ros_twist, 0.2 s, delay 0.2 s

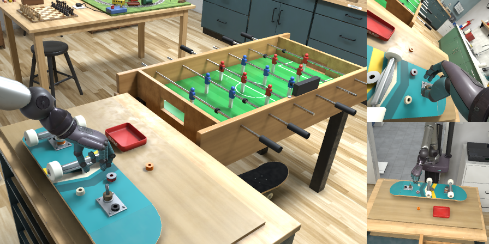R 491 -78 134, 0 -10 -99, 97 -25 3, 26, tips 15 26 124, 24 67 126, 6 67 125, -10 40 66, -22 39 60. Camera 196 -854 774, 51 69 -52, 82 -57 6

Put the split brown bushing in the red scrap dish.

twist: {linear: {x: 0.015, y: -0.109, z: -0.008}, angular: {x: 0.18, y: -0.01, z: 1.10}}
gripper: {position: 0.027}
thumb: {thumb_x: 0.000, thumb_y: 0.000, thumb_z: 0.000}
index: {index_x: 0.000, index_y: 0.000, index_z: 0.000}
middle: {middle_x: 0.000, middle_y: 0.000, middle_z: 0.000}
ring: {ring_x: 0.000, ring_y: 0.000, ring_z: 0.000}
little: {little_x: 0.000, little_y: 0.000, little_z: 0.000}
